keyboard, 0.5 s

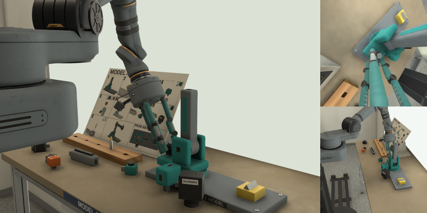R 17 294 941, 35 87 -34, 61 -49 -63, 39. Base. Camera 373, 0 19 98, 100 1 0

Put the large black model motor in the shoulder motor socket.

> a55 r38 w33 q6 j3 z15
